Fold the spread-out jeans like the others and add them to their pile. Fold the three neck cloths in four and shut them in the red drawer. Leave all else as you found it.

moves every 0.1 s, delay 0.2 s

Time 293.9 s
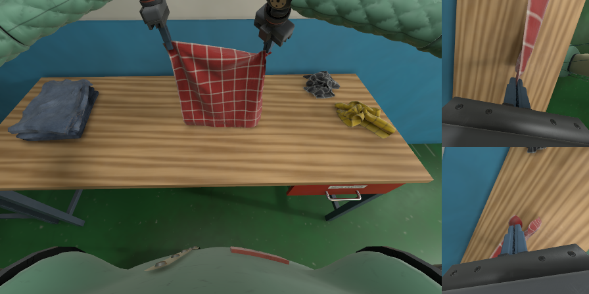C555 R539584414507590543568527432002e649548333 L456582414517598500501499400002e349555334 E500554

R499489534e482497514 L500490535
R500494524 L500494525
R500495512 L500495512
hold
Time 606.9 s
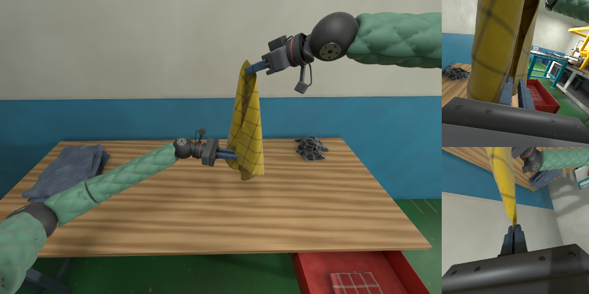C541 R518546388430547553440500420002e668519300 L515624381599504483483500401012e361630313 E500540

L500498499
hold
hold
hold
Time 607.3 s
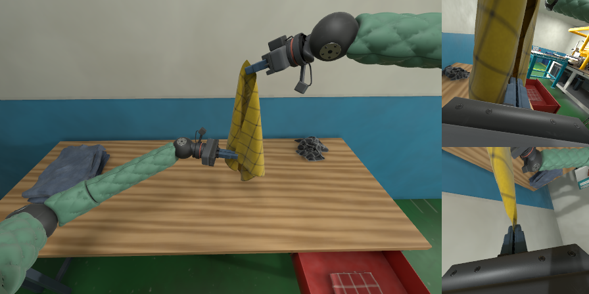C541 R518546388430547553440500420002e668519300 L516624381599504483483500401002e362630313 E500540

hold
hold
hold
hold
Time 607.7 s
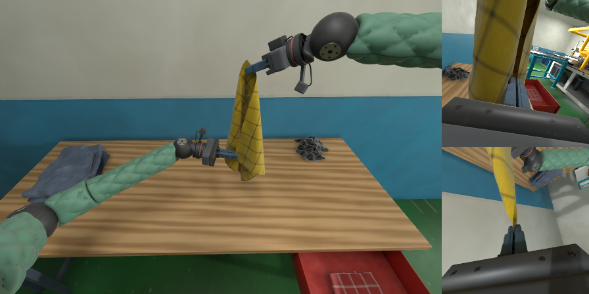C541 R518546388430547553440500420002e668519300 L516624381599504483483500401002e362630313 E500540

hold
R499500499499503499500 L494499499501500502500
R500502500498507499500 L488499500501499504500
R501504501497512498500e491493509 L481499501501499505500
R502506503496516497500e488491512 L477499502501499507500e485480502
R503506504495517497500e487492515 L476499503501499508500e484476504
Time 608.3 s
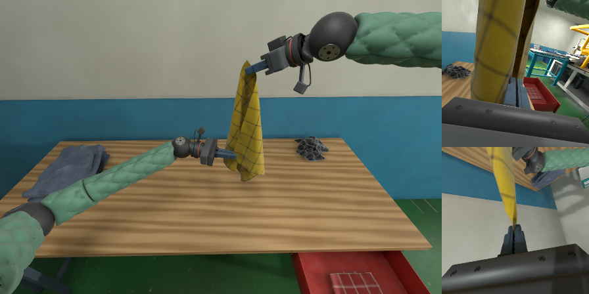C541 R519547389433549556436499423002e668518300 L513625381598507484484500401002e359628312 E500540

R504506505495517497500e486492516 L476499503501499508500
R505507505495518497500e484491517 L477499503501499508500
R505507505495518498500 L478498504501499509500
R505508504495517498500 L479497505501499509500
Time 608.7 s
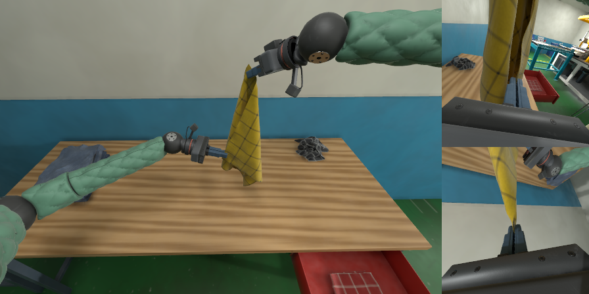C541 R520550391447555565421497438002e664514304 L505625383598516485485500401002e351618312 E500540

R506508505495518497500 L480496505501499508500
R506508505495517497500 L481497505502499508500
R506508505495517497500 L481497506502499508500
R507509505494518497500e476488520 L481496507501498508500e494481505
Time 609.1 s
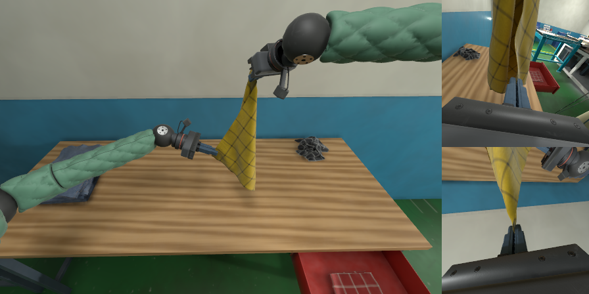C541 R523554394470562572406496465002e658510310 L495624385595530488487500401002e345608312 E500540

R506510505494518497500e475488520 L482496506501498509500
R506509505495517497500 L483495506501499509500
R507509506495517498500 L484496507501499508500
R507510506495517501500 L485495508501499508500
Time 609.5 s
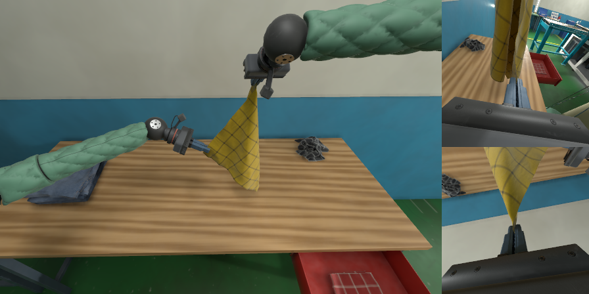C541 R526559396492569572400498490002e649504317 L487623389590542491490500401002e340599312 E500540

R507510506495517502500 L485493508501499509500
R508511507494517503500 L485491509501499509500
R508512508494517503500e483503516 L484491510500498509500
R508512508495517503500 L485489511500498509500
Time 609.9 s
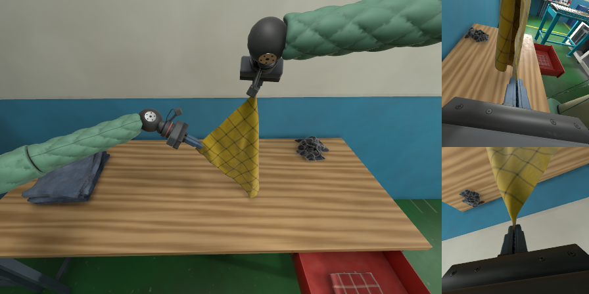C541 R529564400509575566401498516002e642502323 L480621392585553492491500400002e338592312 E500540

R507511509495517503500 L486488511501499509500e504483511
R508512510495517503500 L486487511501499509500e504482511
R508512510495517503500 L487486512501499509500
R508512510495517503500 L488487513501499509500
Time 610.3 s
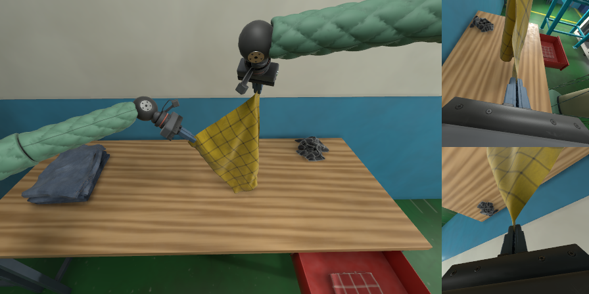C541 R532570404522581555409496541002e636503328 L473618397577564495493500400002e337584314 E500540

R508513510494517503500 L488486514500499509500
R507514510494517503500 L489486513500499508500
R507513510495517504500e485511515 L490487513501498508500
R507512510495517504500 L491487513501498509500
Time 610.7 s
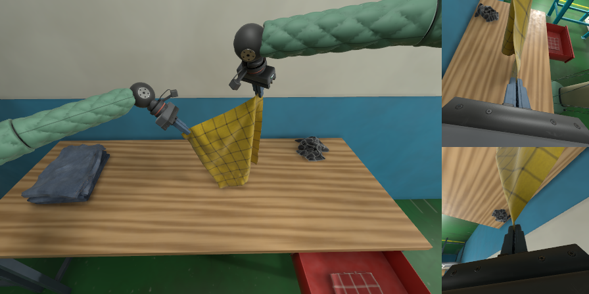C541 R535576409530586541423497564002e631507333 L466612404568573496495500400002e338576317 E500540

R506512509495516503500 L493486512501499509500
R505512508496516503500 L494488512501499509500
R505513509498517504500 L495488513500499510500
R505513509498518505500 L495489513500499511500
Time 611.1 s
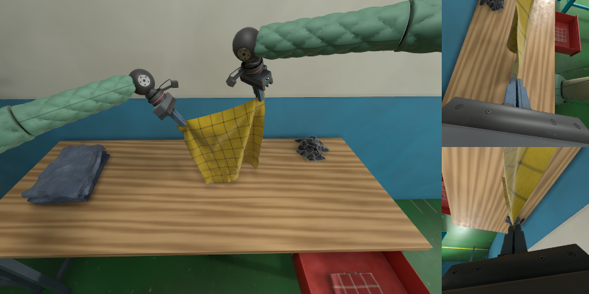C541 R537582414534591525442500581002e627510337 L462607410558581498497500400002e340570321 E500540

R504513509499517506500e489515511 L496489513500499510500e518485517
R503513509499516506500 L496489513501499510500
R503512509499517505500 L495488513501498511500
R503513509499517505500 L496489513500498511500
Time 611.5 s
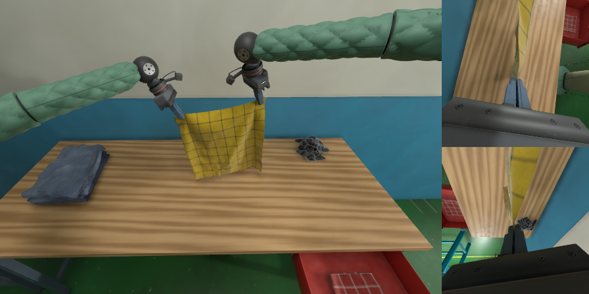C541 R539589419533594513465499594002e625515340 L459603416546589499498500400002e345563326 E500540

R503513509499517505500 L497488513500499510500
R503510508499513505500 L499491510500499508500
R502507505499509503500 L499493507501499506500
R501502501500505501500 L500495503
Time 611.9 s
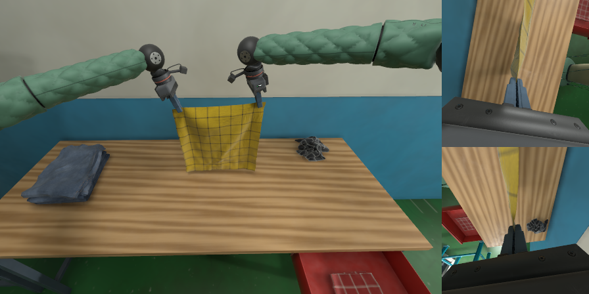C541 R540595423527596503491499600002e623521343 L457599422531595500500500400002e351556332 E500540

L501496499500500501500
L500498498
hold
hold
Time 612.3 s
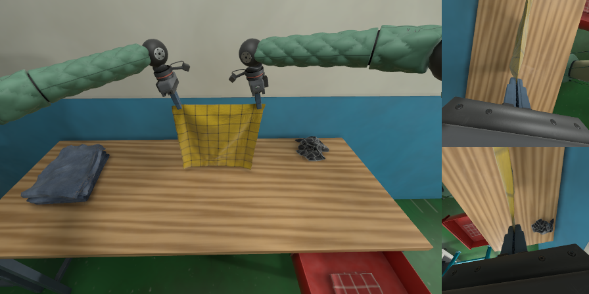C541 R540597425525597500499500600002e623523343 L456597424526597501501501400002e353554333 E500540

hold
R502500500 L502499499
L503499499
hold
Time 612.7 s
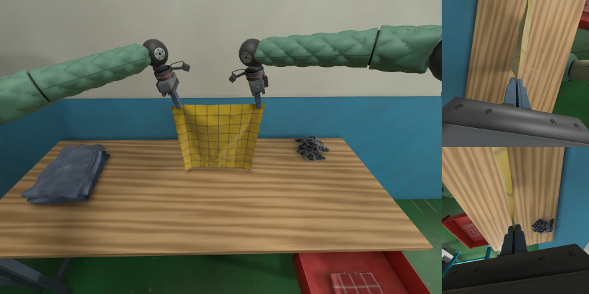C541 R540597425525597500499500600002e623523344 L456597425526597500501500400002e353554334 E500540

L502498498
hold
hold
hold
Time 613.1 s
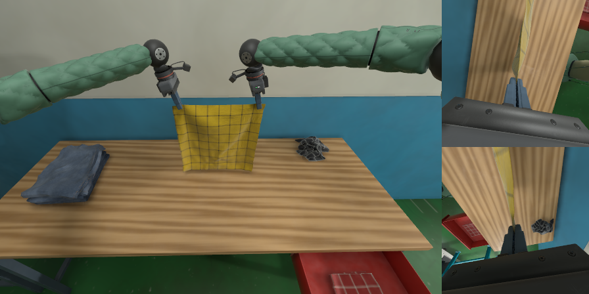C541 R540597425525597500499500600002e623524343 L457598425526597500501500400002e353554334 E500540

hold
hold
hold
hold
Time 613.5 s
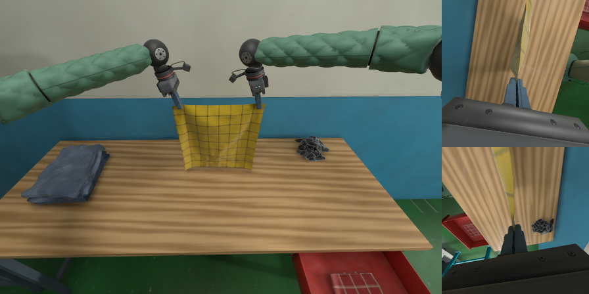C541 R540597425525597500499500600002e623524343 L457597425526597500501500400002e353554334 E500540

hold
hold
hold
hold
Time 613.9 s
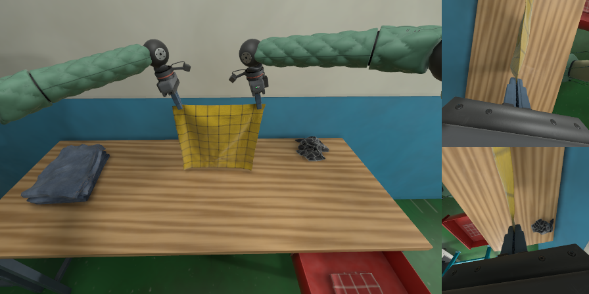C541 R540597425525597500499500600002e623524343 L457597425526597500501500400002e353554334 E500540

hold
hold
hold
E500505
E500523
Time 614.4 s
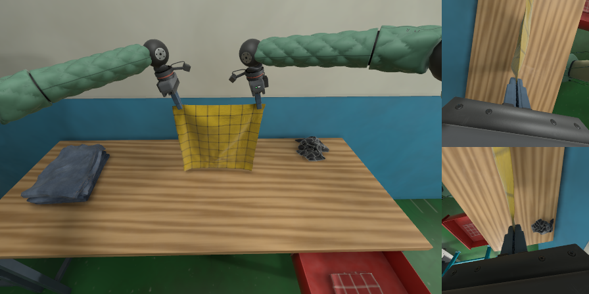C541 R540597425525597500499500600002e623524343 L457597425526597500501500400002e353554334 E500540

E500546
E500558
E500549
hold
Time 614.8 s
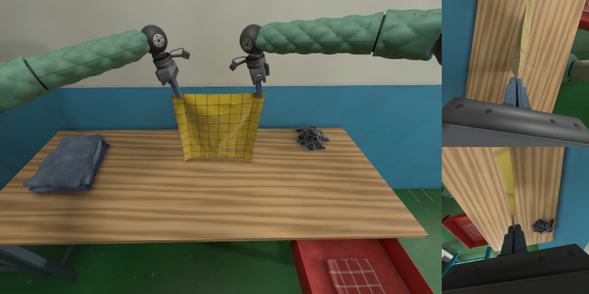C545 R540596426525597500499500600002e623522344 L457596425526597500501500400002e353552334 E500545

hold
hold
hold
hold
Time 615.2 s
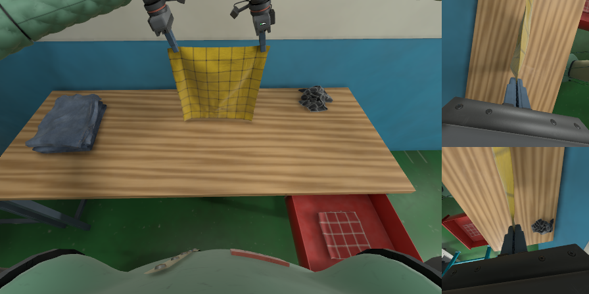C555 R540592428525597500499500600002e623518347 L457592428526597500501500400002e353549337 E500554

hold
R501499499500501501500 L501499499
R502501499e493504505 L501501499
R502503499 L500503500500500501500
R502506499500500501500 L500505500500500502500
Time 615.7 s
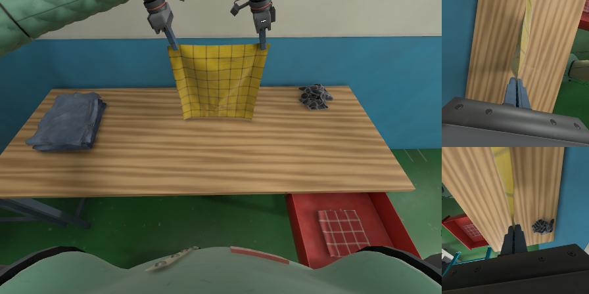C555 R540592428524597500500500600002e623518347 L457593428526597500501500400002e353549337 E500554

R502509499 L500508499500500503500
R502510497500500501500 L500509498
R501509494 L500508495
R501508489 L500508489e501503501
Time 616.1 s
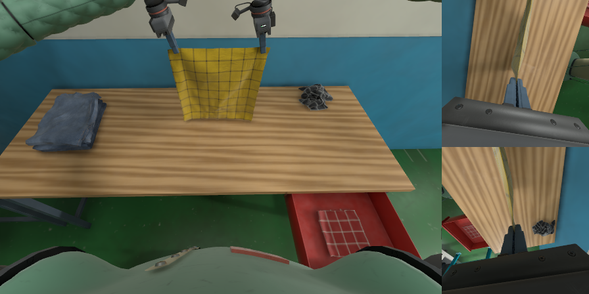C555 R540596428523597500500500600002e623520347 L456596428523597500500500400002e354550337 E500554

R500507483e499507502 L501508483e499504499
R500507477e502504500 L501507477
R501506474 L501507473
R502509471 L501509471
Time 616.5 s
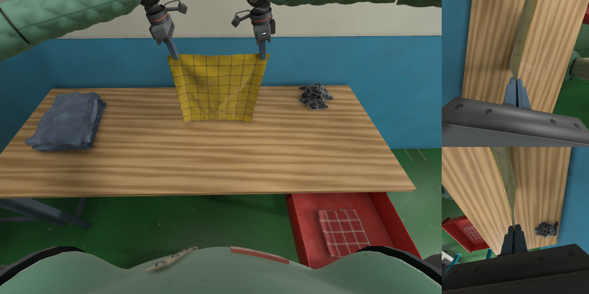C555 R540600423523597500500500600002e626521345 L456600423523597500501500400002e352550335 E500554

R501509471 L502509471
R501510471 L501510471
R502511471e504507499 L501511471
R501513472e504506499 L501512472
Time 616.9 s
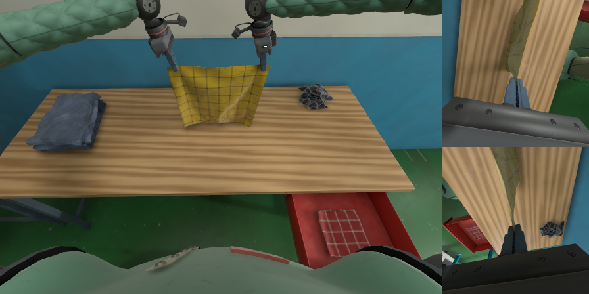C555 R540605411523597500500500600002e631522343 L456605411523597501501501400002e346553331 E500554

R501513474 L501513474
R501515473 L501515474
R501516473 L501516473e496508495
R501518473 L501517473e496506495
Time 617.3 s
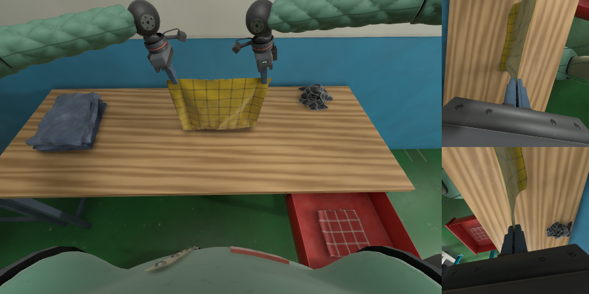C555 R540611400523597500500500600002e635524341 L456611400523597500500500400002e341556326 E500554

R501518473 L501518473
R501518473 L501518474
R501519474e502512501 L501519474
R501519475e499510502 L501518475
